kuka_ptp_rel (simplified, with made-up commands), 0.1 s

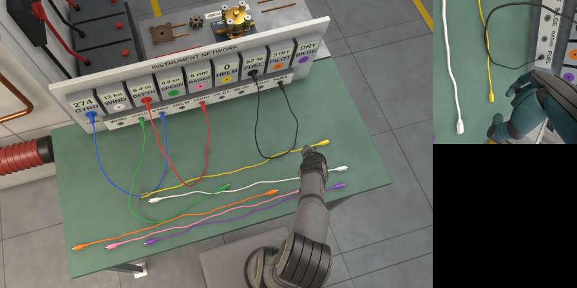R joints 26 -6 -13 141 -35 5 -33, 330 -259 113, -11 -66 -74, 95 15 -28, 21, tips 13 16 90, 13 63 92, 5 37 62. Torso joints 580. Base. Camera 71 149 1181, 35 -10 -93, -29 -96 -1

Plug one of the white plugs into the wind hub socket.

PTP_REL {A1 3.13, A2 1.38, A3 1.68, A4 -0.09, A5 0.77, A6 -1.99, A7 -1.18}
